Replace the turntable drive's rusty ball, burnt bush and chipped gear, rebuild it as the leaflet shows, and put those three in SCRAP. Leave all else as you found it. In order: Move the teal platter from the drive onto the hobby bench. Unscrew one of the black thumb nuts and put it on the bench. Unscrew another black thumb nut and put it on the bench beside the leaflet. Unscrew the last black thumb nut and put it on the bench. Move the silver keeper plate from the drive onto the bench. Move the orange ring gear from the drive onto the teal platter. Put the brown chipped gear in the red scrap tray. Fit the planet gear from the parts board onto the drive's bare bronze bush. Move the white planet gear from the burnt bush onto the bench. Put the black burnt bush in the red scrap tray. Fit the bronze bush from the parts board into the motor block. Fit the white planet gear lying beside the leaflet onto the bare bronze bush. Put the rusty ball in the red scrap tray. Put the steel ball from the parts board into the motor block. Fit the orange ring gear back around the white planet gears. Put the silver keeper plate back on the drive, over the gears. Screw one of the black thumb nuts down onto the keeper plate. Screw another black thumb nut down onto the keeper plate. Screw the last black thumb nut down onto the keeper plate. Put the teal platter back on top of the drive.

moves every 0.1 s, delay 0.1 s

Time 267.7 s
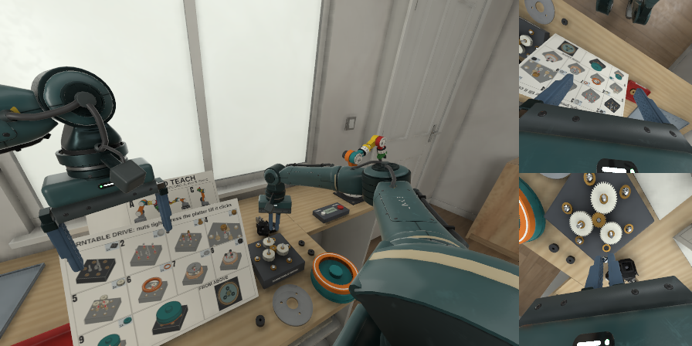C524 R513619391500600500400500505011e568548342 L447559310500600500426500433110e406520249

R499532500500500500500
R500523500
R500514500
R500507500500500500506
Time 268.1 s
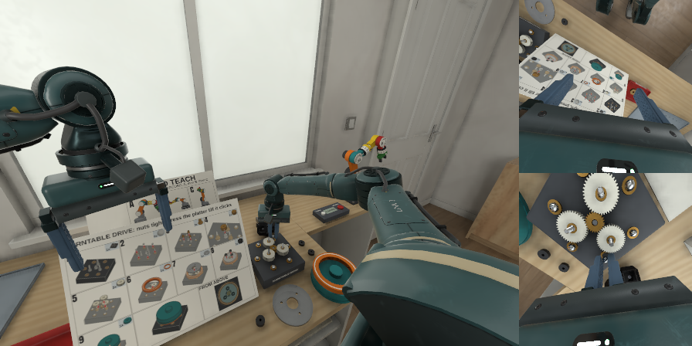C524 R513631391500600500400500505011e565552343 L447559310500600500426500433110e406520249

R500503500
hold
hold
R500499500
R500497500
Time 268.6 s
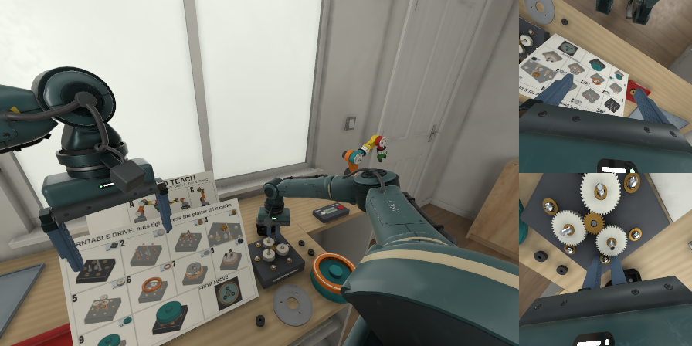C524 R513632391500600500400500505017e565553343 L447559310500600500426500433110e406520249

R500493500
R500488500
R500483500
R500478500
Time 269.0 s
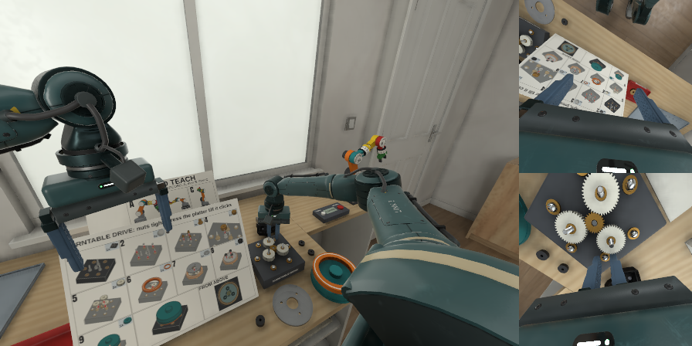C524 R513629391500600500400500505017e566551343 L447559310500600500426500433110e406520249

R502475498500499500515
R508476490500494500500
R517479480500487500500
R528489467500479500500
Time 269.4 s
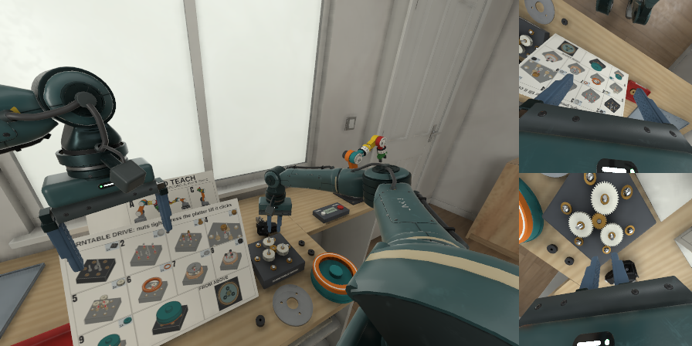C524 R515619388500600500400500500031e573549340 L447559310500600500426500433110e407520249

R537499458500473500500
R541506453500470500500
R541508452500469500500
R540509452499469499500
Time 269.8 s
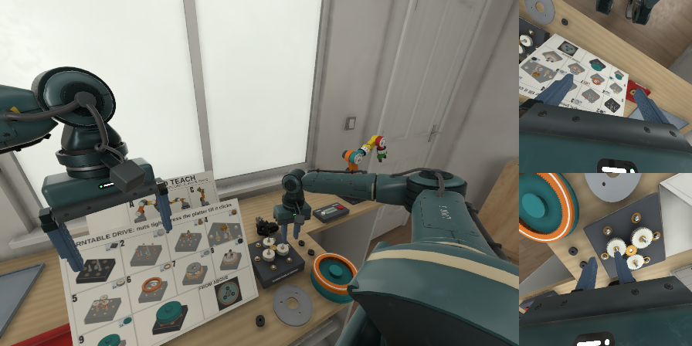C524 R530618371499600501407500462032e592549326 L447559310500600500426500433110e406520249

R540511452499469499500e538502456 Le500500500
R539514454499470500500e534502454
R535517458499473500500e528501456
R527520469500480499500
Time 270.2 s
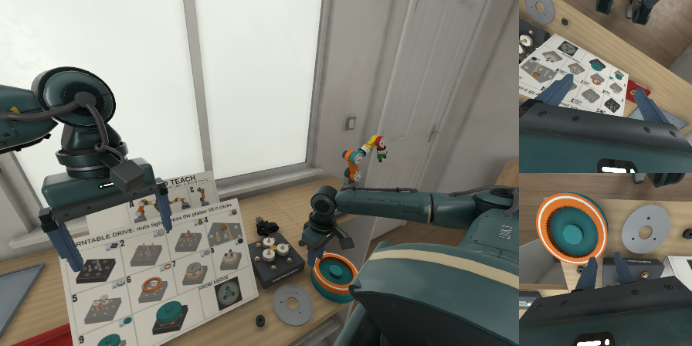C524 R546623352499600500432500427032e607549307 L447559310500600500426500433110e406520249

R516520481500488499500
R507513492499495500500
R502505498499498500500
hold
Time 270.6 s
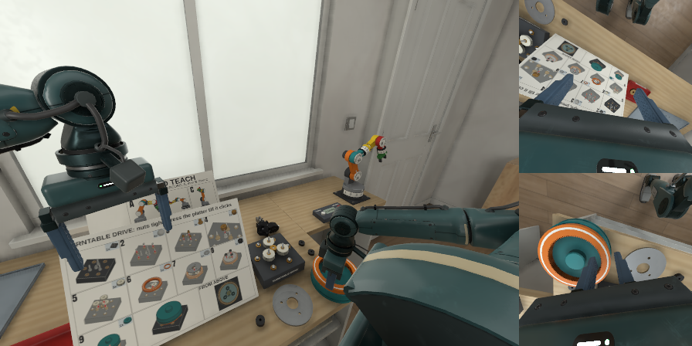C524 R552629345499600500445500417032e609548303 L447559310500600500426500433110e406520249

hold
R499508500
R499516501
R499515501
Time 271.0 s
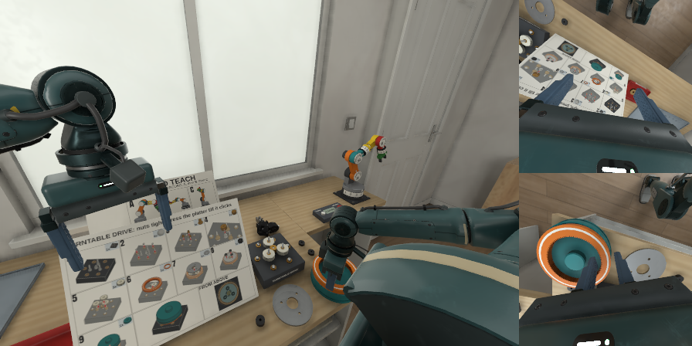C524 R551632345500600500445500417032e608548305 L447559310500600500426500433110e406520249

R500508501500500500479
R500503500
hold
hold
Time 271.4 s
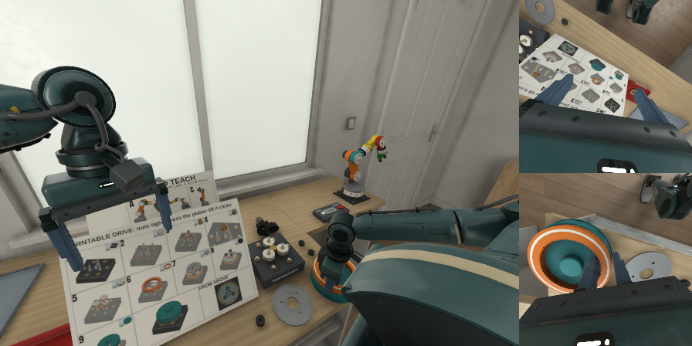C524 R551635345500600500445500417018e607548306 L447559310500600500426500433110e406520249

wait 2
R500500500500500500492
R500497500
R500492500
R500486500
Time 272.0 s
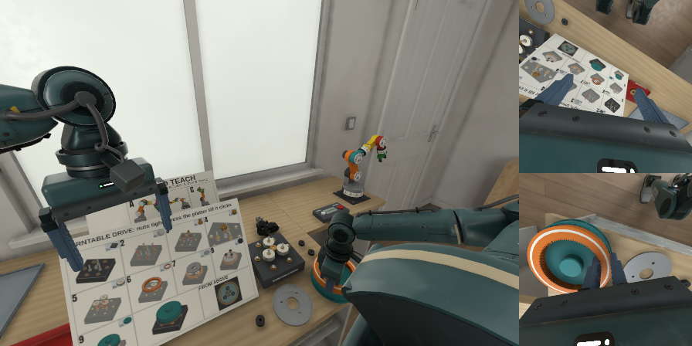C524 R551635345500600500445500417018e607548306 L447559310500600500426500433110e406520249

R499481500
R497473502501498500500e503503492
R492466504500493500500e501504498
R479464511500481500500e493503514
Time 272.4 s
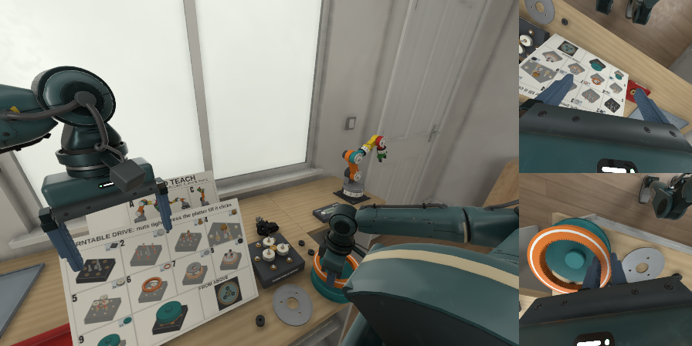C524 R551627345500600500445500416018e609548303 L447559310500600500426500433110e406520249

R466468518500469499500e483501532
R456479524500460499500
R453490525500457500500
R453500524500457501500
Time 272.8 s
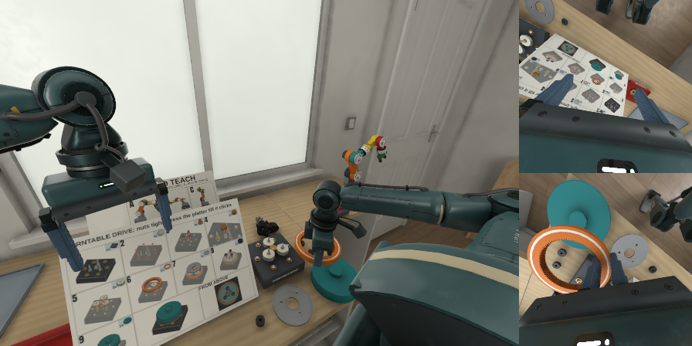C524 R536614353500600499490500400018e599549319 L447559310500600500426500433110e406520249

R456505523501460501500
R466511517501469500500
R479513512501480500500
R491510506501491500500
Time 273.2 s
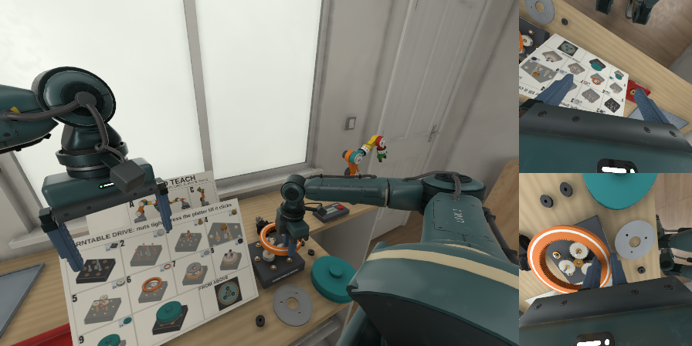C524 R520617361500600499540499408018e587549331 L448559310500600500426500433110e407520249

hold
R500500500
hold
R500501500
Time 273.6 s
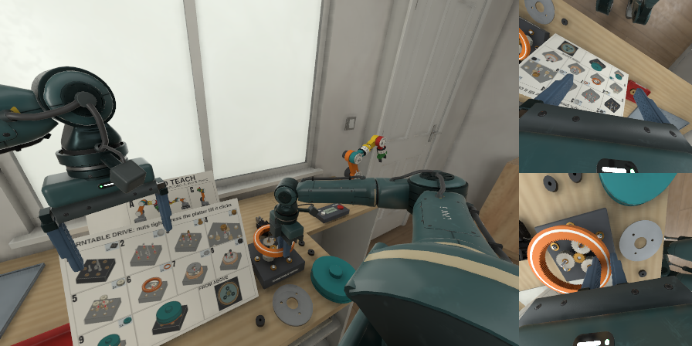C524 R519619362500600500544500410018e586549332 L447559310500600500426500433110e406520249

R500508499
R500516498
R500516498500499500500
R500510499
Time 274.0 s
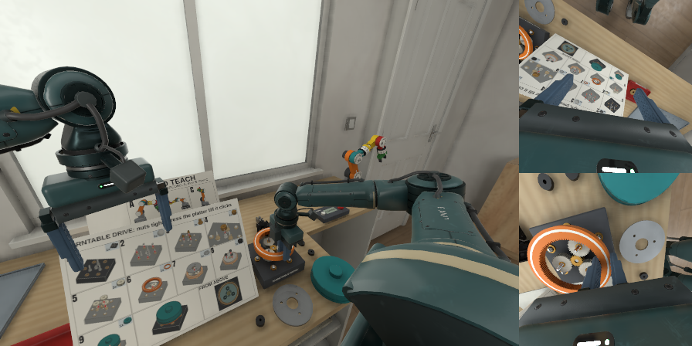C524 R519624362500600500545500411018e585550332 L447559310500600500426500433110e406520249

R500504500
hold
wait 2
R500500500
R500502500
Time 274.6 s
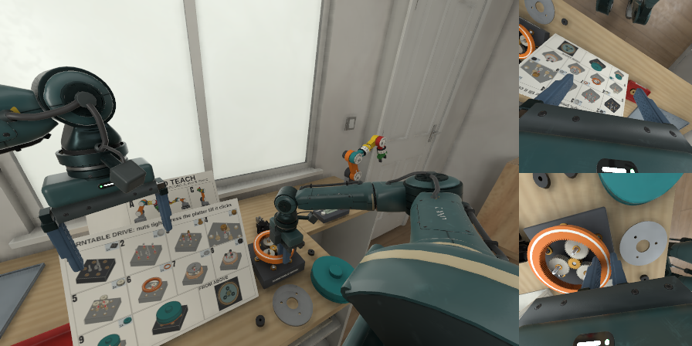C524 R519625362500600500545500411018e585550332 L447559310500600500426500433110e406520249

R500505500
R500505500
R500505500
R500505500
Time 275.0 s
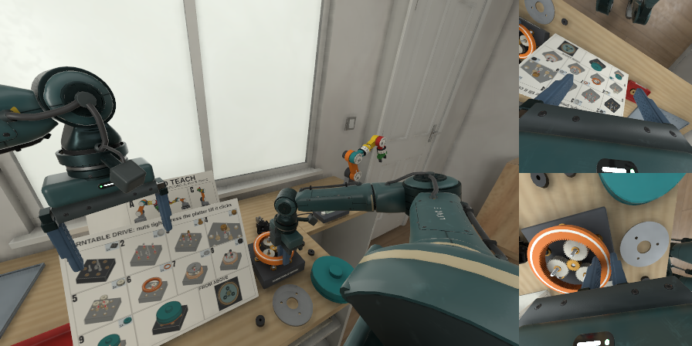C524 R519627362500600500545500411018e585550332 L447559310500600500426500433110e406520249

R500505500
R500505500
R500505500
R500505500
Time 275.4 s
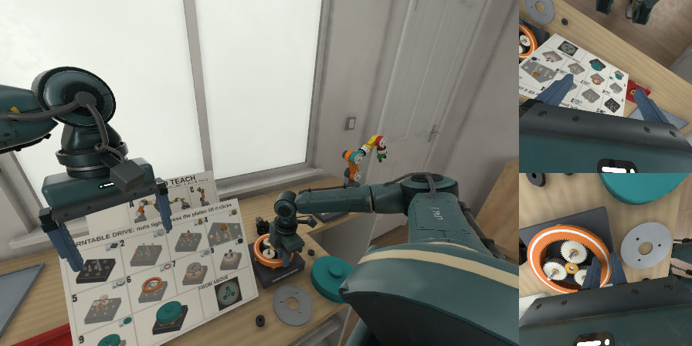C524 R519629362500600500545500411018e584551333 L447559310500600500426500433110e406520249

R500505500
R501507500
R500500500500500500500
hold
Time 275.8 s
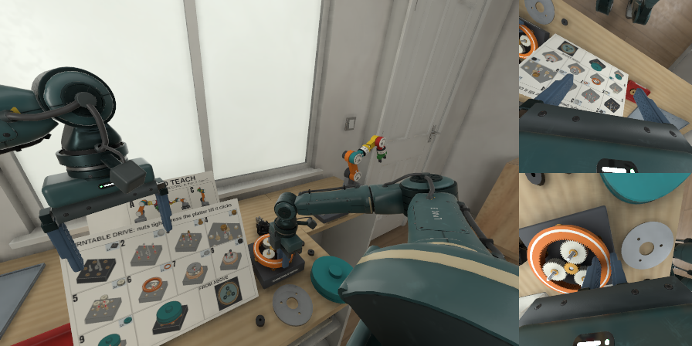C524 R519629362500600501545501411018e584551333 L447559310500600500426500433110e406520249

hold
hold
hold
hold
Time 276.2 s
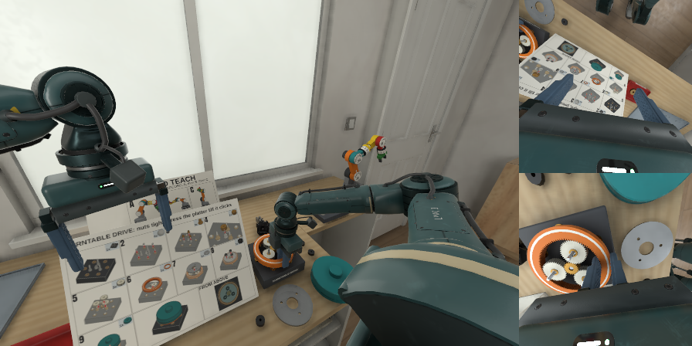C524 R519629362500600500545501411018e584551333 L447559310500600500426500433110e406520249

hold
hold
R500501500499500500510
hold
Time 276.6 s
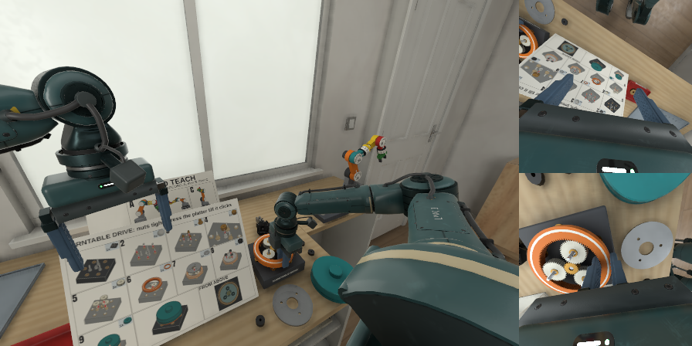C524 R519629362500600500545500411023e584551333 L447559310500600500426500433110e406520249

hold
hold
R500499500
R500495500
R500489500
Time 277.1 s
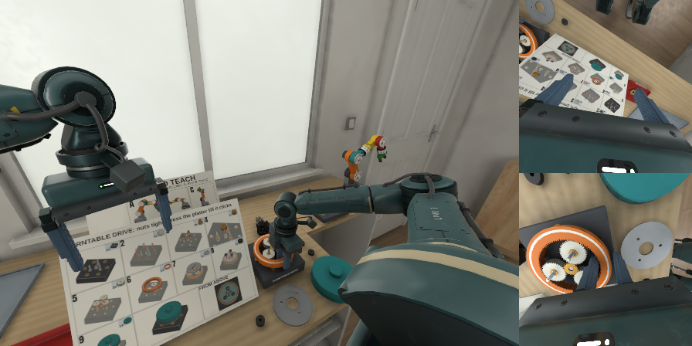C524 R519629362500600500545500411028e584551333 L447559310500600500426500433110e406520249

R500481500
R501477498500498500527
R506486490500488500500
R512500481500475500500
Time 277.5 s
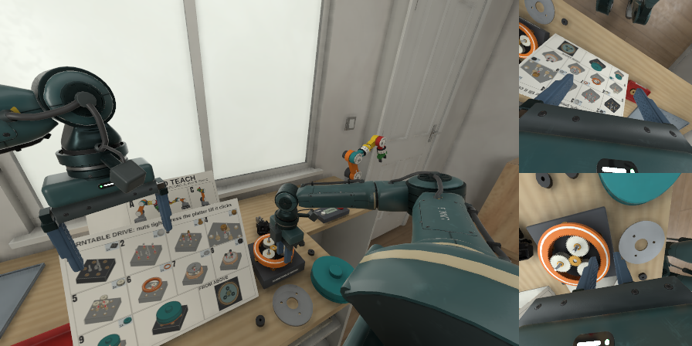C524 R520622360499600500551500414038e587550331 L447559310500600500426500433110e407520249

R518515471500463499500
R520524466501455499500
R521530463500453500500
R521532464500454500500
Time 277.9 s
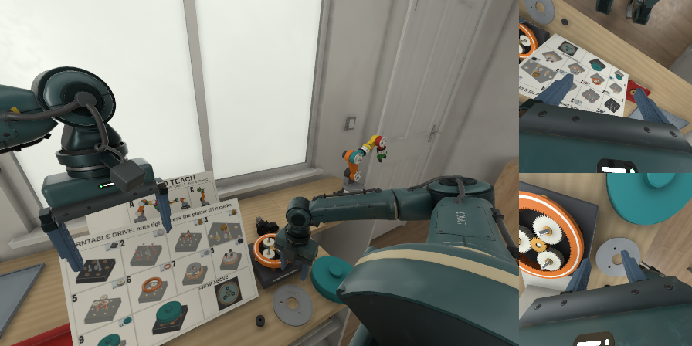C524 R527630347500600500590500457055e594549324 L447559310500600500426500433110e406520249

R516529472500464500500
R510524482500476500500
R505514491500488499500
hold
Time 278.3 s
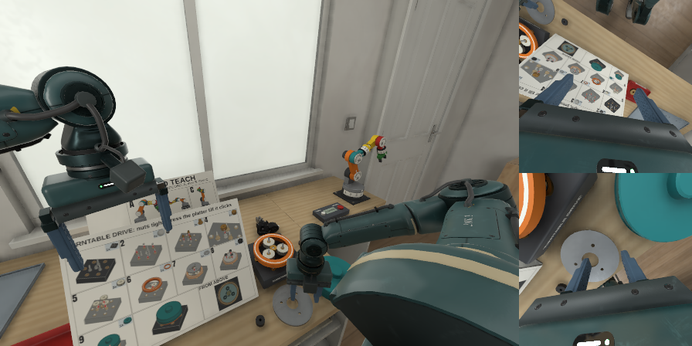C524 R532640338500600500600500494055e596549322 L447559310500600500426500433110e406520249

hold
hold
R500506500
R500512500499500501500
R501512499
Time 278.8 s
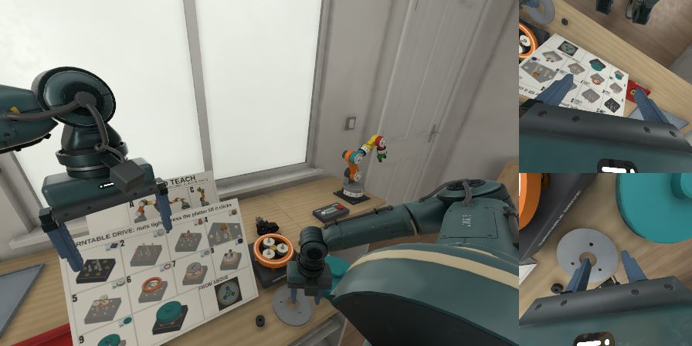C524 R532642338500600500600500495055e595550323 L447559310500600500426500433110e406520249

R501507500500500500479
hold
hold
hold
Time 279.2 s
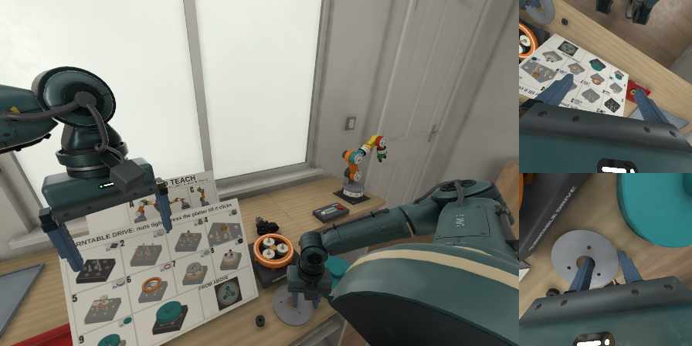C524 R532644338500600500600500495043e595550323 L447559310500600500426500433110e406520249

R500499500
R500494500
R500486500
R499472501500501500500
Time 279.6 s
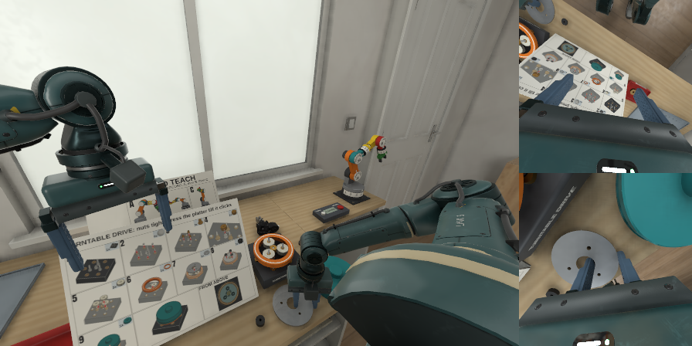C524 R532643338500600500600500495043e596549322 L447559310500600500426500433110e406520249

R498458503500503500500
R494447510500511500500
R488445520499522500500
R480457534499535501500
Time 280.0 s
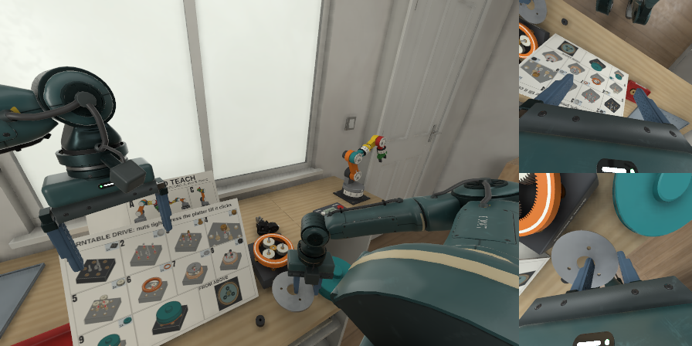C524 R531625341500600500599500484042e599547319 L447559310500600500426500433110e406520249

R474474544500545501500
R472491548500550500500
R473502546500549500500e467504529 Le500500500
R479511536500539500500e472502522
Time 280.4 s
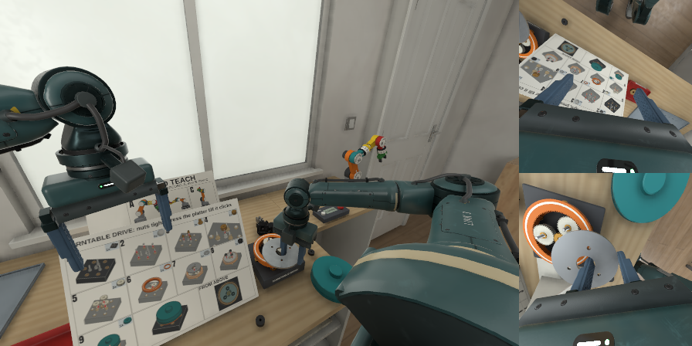C524 R522615356500600499576500435042e591549327 L447559310500600500426500433110e406520249

R486514525501526500500e480501515
R494511512501513500500
R498504505
hold
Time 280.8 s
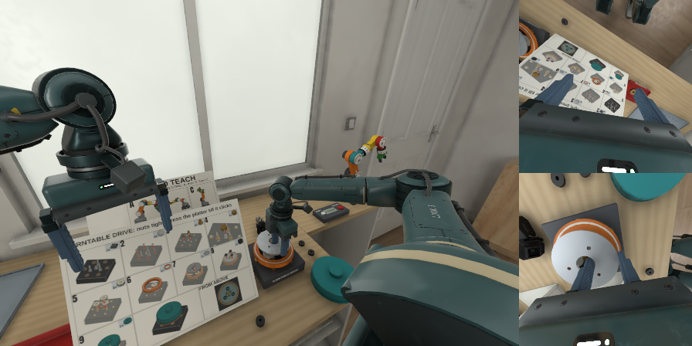C524 R516620367500600499543499410042e582550335 L448559310500600500426500433110e406520249

hold
hold
R500502499
R500505499
R500506500
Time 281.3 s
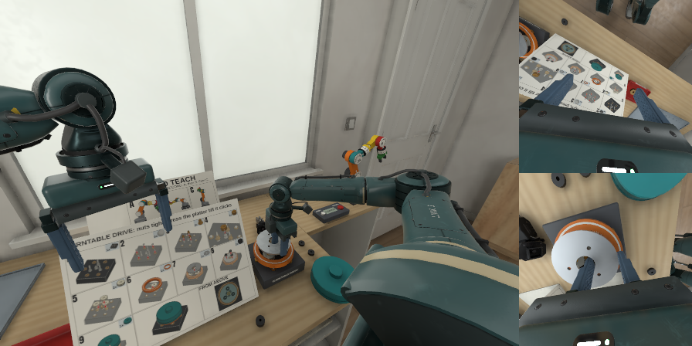C524 R516621367500600500543500410042e581550335 L447559310500600500426500433110e406520249

R500506501
R500505500
R500505500
R500506500
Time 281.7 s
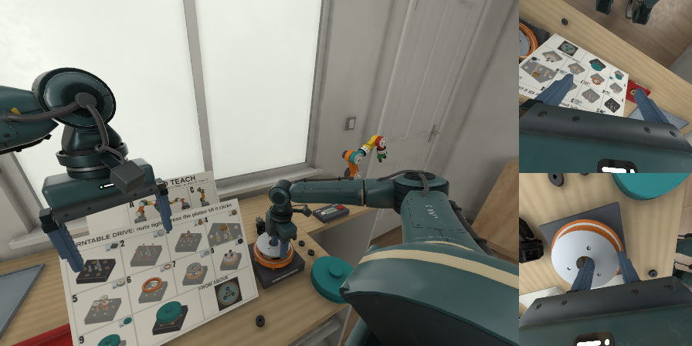C524 R516623367500600500543500410042e581551335 L447559310500600500426500433110e406520249

R500506500
R500506499
R500505500
R500505500
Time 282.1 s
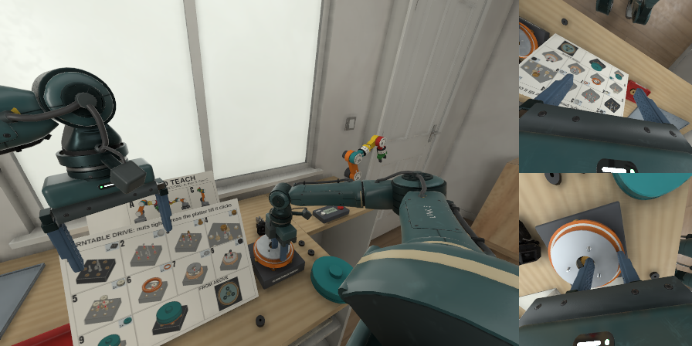C524 R516626367500600500543500410042e581551335 L447559310500600500426500433110e406520249

R500505500
R501506500
R500500500
hold
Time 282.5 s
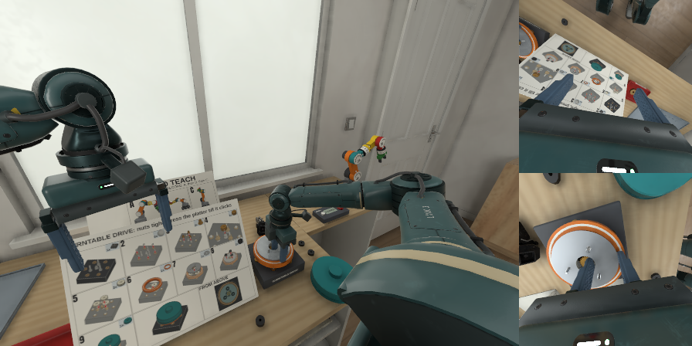C524 R516627368500600500543501410042e581552336 L447559310500600500426500433110e406521249

hold
hold
hold
hold
R501500500500500500510
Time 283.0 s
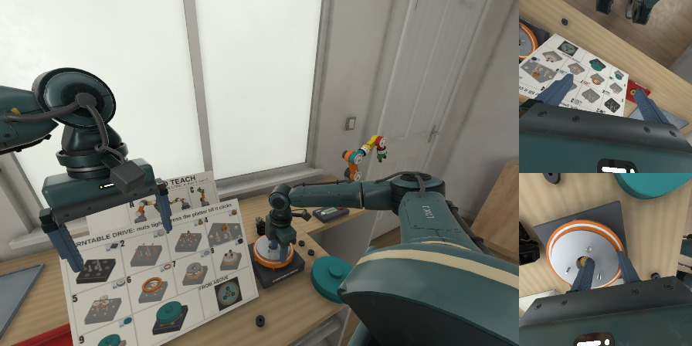C524 R516627368500600500543500410042e580552335 L447559310500600500426500433110e406520249

hold
hold
hold
R500500500500501500500
R500498500
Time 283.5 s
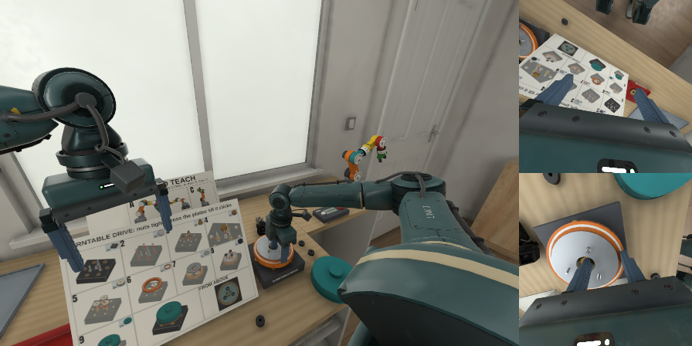C524 R516627368500600500543500410052e581552335 L447559310500600500426500433110e406520249

R500494500
R500487500
R500482500500500500488
R508485509500497500500
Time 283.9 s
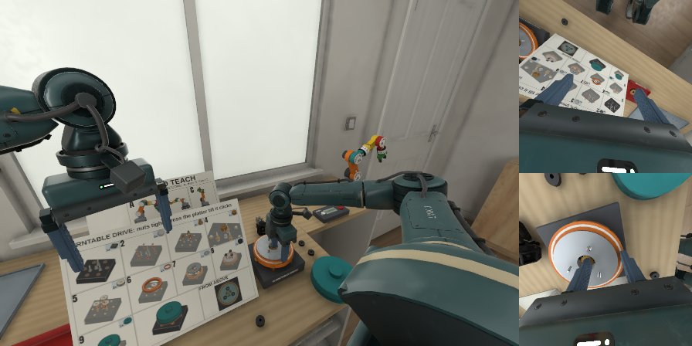C524 R516624367500600500542500409052e581551335 L447559310500600500426500433110e406520249

R519493522500495500500
R532506535500492500500
R539519544500490500500
R542529547500490500500
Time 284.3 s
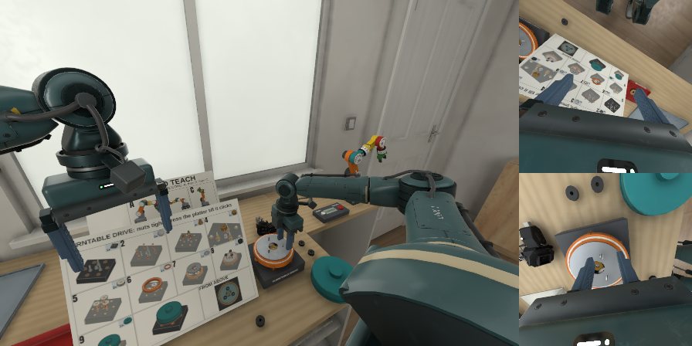C524 R523621376500600500548500412040e583550333 L447559310500600500426500433110e406520249

R540532546500490500500
R533531537501492500500
R522529525501494500500
R511520512
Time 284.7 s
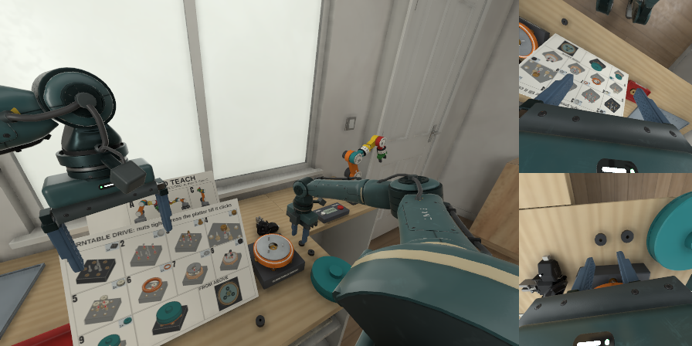C524 R540635395499600499560500420040e578555336 L447559310500600500426500433110e406520249

R504509505501499500500
R500501501
hold
hold
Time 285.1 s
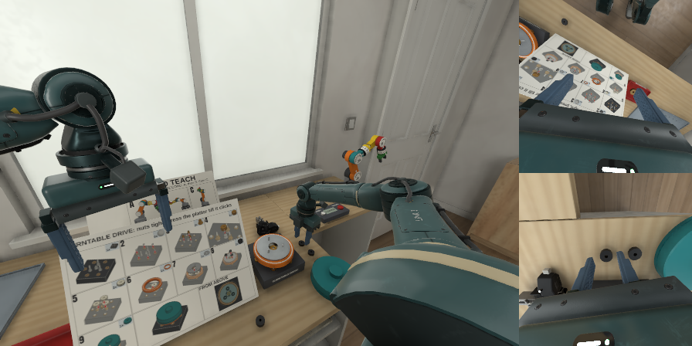C524 R542638397499600500562500421040e578556337 L447559310500600500426500433110e406520249

R500506500
R500514499e495501503
R500515498
R499509499500500500479
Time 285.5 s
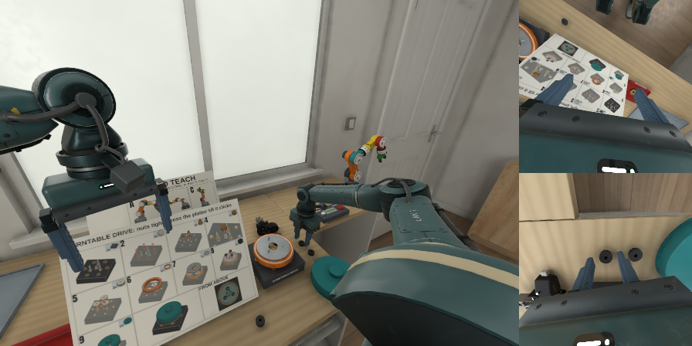C524 R542641397499600500562500421040e577556337 L447559310500600500426500433110e406520249

R500505499
R500502500
hold
hold
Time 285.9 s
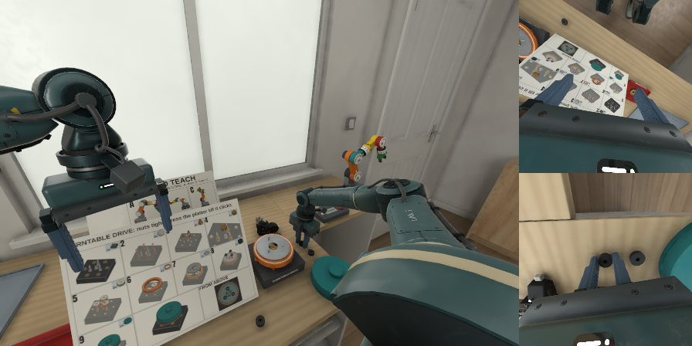C524 R542644396499600500562500421024e576556338 L447559310500600500426500433110e406520249

hold
R500500500500500500494
R500496500
R500490500
R500478500
R499466500500498500500
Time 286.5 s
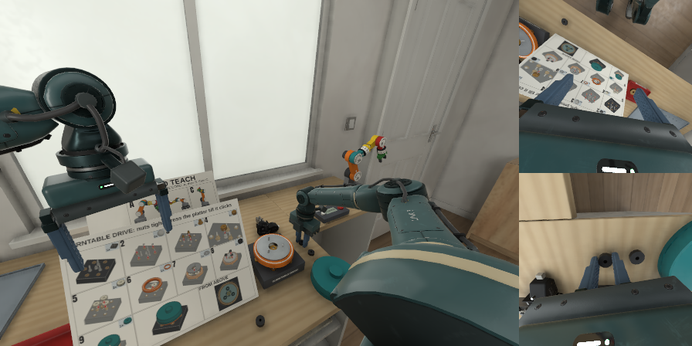C524 R542641396499600500562500421024e578555337 L447559310500600500426500433110e406520249

R494455497500491500500
R486448494500480500500
R477453491500468500500
R471466489500459499500
